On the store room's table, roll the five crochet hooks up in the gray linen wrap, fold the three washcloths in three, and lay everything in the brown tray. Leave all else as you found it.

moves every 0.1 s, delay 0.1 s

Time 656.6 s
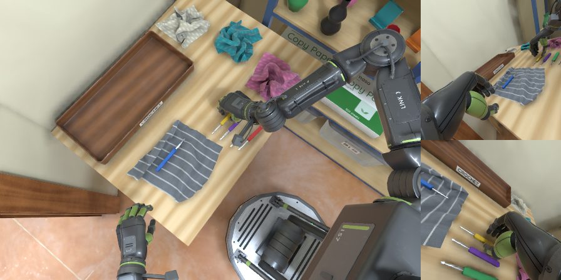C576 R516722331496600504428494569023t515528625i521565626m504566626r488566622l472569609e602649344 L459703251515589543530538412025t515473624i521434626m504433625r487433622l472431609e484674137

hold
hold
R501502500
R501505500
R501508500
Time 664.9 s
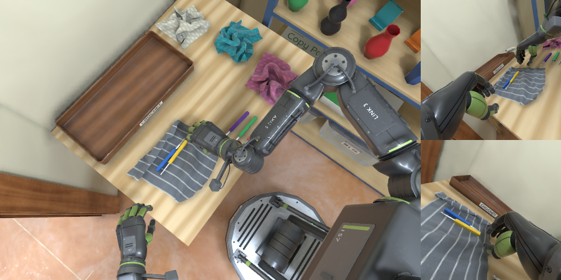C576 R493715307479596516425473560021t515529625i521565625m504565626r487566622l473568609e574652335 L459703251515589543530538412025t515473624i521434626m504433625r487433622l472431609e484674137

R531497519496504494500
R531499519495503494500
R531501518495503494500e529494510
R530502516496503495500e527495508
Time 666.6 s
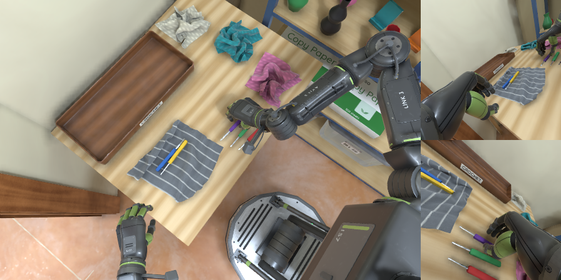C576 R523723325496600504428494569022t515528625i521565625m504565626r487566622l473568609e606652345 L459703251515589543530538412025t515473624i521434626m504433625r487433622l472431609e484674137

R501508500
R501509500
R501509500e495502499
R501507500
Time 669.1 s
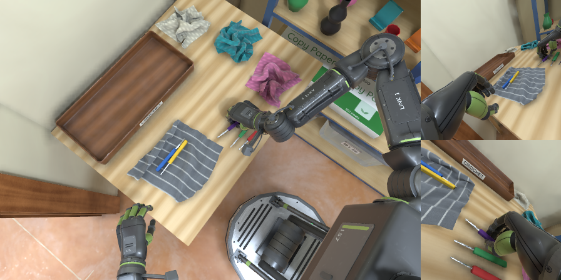C576 R523728325496600504428494569009t516538623i521562625m504561625r487558621l473560609e605653345 L459703251515589543530538412025t515473624i521434626m504433625r487433622l472431609e484674137

Rt500505499r501499500
hold
Rr500498499
Rt500506498m500498499l500499500
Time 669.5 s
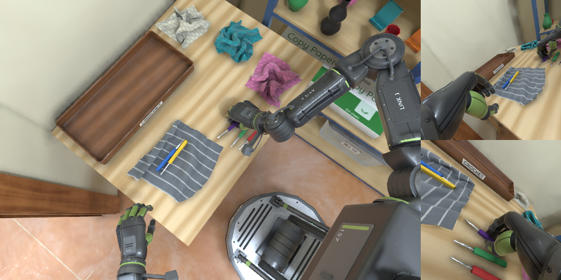C576 R523728325496600504428494569008t516537624i521562625m504560625r488558622l473560609e605653345 L459703251515589543530538412025t515473624i521434626m504433625r487433622l472431609e484674137

hold
Ri500496499
Rr501500500
hold
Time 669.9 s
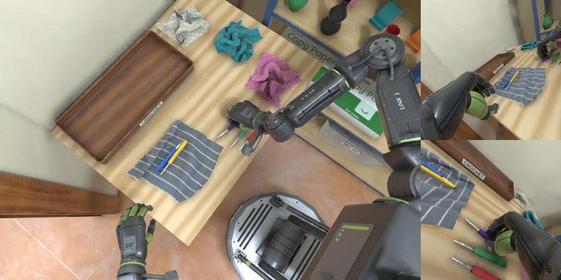C576 R523728325496600504428494569008t516538623i521562625m504560624r487557621l473559609e605653345 L459703251515589543530538412025t515473624i521434626m504433625r487433622l472431609e484674137

R501498500
R501494500
R501488499
R500483499
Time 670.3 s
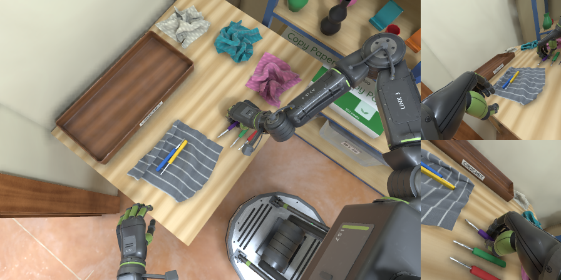C576 R523726325496600504428494569008t516538623i521562625m504560624r488558621l473559609e605653345 L459703251515589543530538412025t515473624i521434626m504433625r487433622l472431609e484674137

R499482498
R494482495502499501500
R488485490503497503500
R483487487504496504500
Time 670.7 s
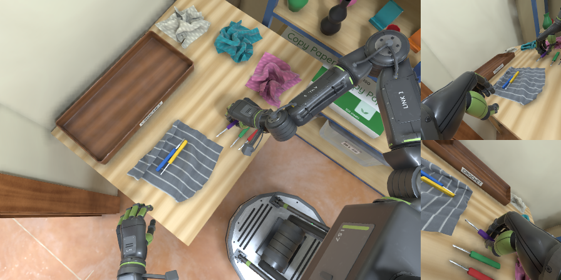C576 R521719324495600505427492568008t516538623i521562625m504560624r488558621l473559609e605650345 L459703251515589543530538412025t515473624i521434626m504433625r487433622l472431609e484674137

R480489486504496505500e480497497
R478491485504496505500e477498496
R477493484504496505500e476500495
R477496482504496506500e474504494
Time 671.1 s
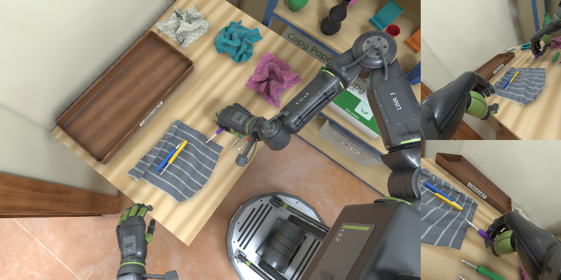C576 R512715318487599511424484563008t516538623i521562625m504560624r488558621l473559609e597649343 L459703251515589543530538412025t515473624i521434626m504433625r487433622l472431609e484674137

R476498482504496506500e473505492
R475499483504497506500
R475501483504497505500
R475499483504497506500
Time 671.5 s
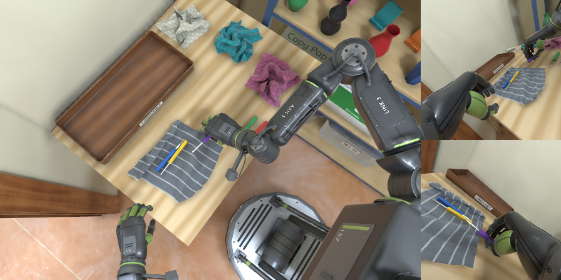C576 R501715311479596516423474558008t516538623i521562625m504560624r488558621l473559609e585651340 L459703251515589543530538412025t515473624i521434626m504433625r487433622l472431609e484674137

R475500483504497506500
R476501484503497505500e476506487
R477501484503497505500e477504487
R477501485503497505500e478506486
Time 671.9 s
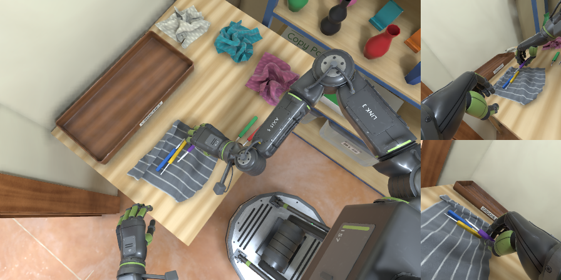C576 R489715304471594520422465553008t516538623i521562625m504560624r488558621l473559609e575655335 L459703251515589543530538412025t515473624i521434626m504433625r487433622l472431609e484674137

R479503485503498504500e479507486
R481503487
R485508489501499502500
R490511493m500498499r499500500
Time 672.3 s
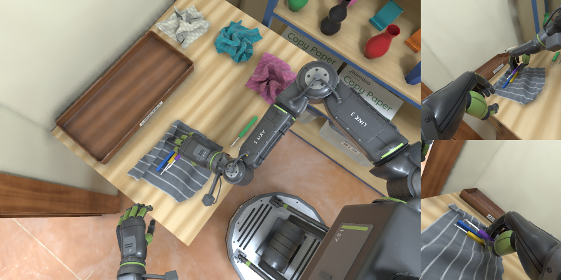C576 R479717297466591522423459549008t516538623i521562625m504560624r488558621l473559609e564658328 L459703251515589543530538412025t515473624i521434626m504433625r487433622l472431609e484674137

R495516496
R498515498
R500512498
R501506499
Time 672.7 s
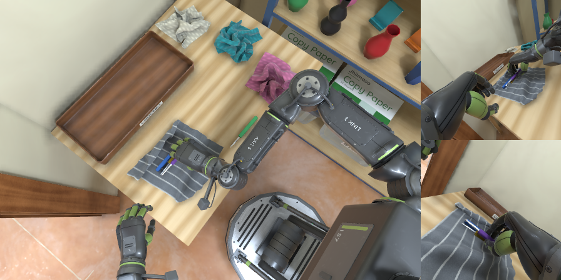C576 R477724296465591522423459549008t516538623i521561625m504560624r487558622l473559609e563663326 L459703251515589543530538412025t515473624i521434626m504433625r487433622l472431609e484674137

hold
hold
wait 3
Rt500503499i500498499m500499499
Rt501500500i500499500m500499500
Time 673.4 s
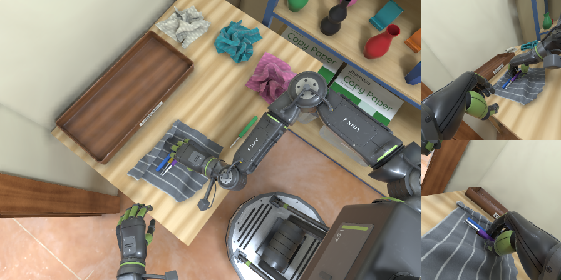C576 R477725295465591522423459549008t516538623i521561625m504560624r487558622l473559609e563664325 L459703251515589543530538412025t515473624i521434626m504433625r487433622l472431609e484674137

Rt500498500i500502500m500502500r500502500l500502500
Rt500497500i500504500m500504500r500504500l500504500
hold
Rt500497500i500501500m500501500r500503500l500503500
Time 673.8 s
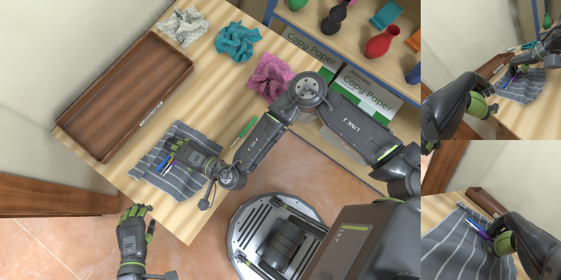C576 R477725295465591522423459549013t516535624i521564625m504562624r487561621l473561609e563663325 L459703251515589543530538412025t515473624i521434626m504433625r487433622l472431609e484674137

Rt500496501m500501501r500504500l500506500
Rt499496501
Rm500501501
Rt500498500
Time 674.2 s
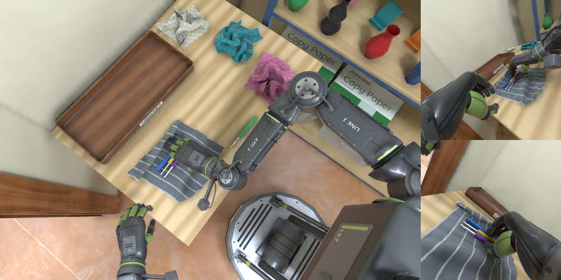C576 R477725295465591522423459549019t515530625i521564625m504564625r487565622l473568609e563663325 L459703251515589543530538412025t515473624i521434626m504433625r487433622l472431609e484674137

R501496500m500501500
R502489500t500499500e499492500
R505483499e500486502
R509481498499501499500e502486504
R515484501498502498500
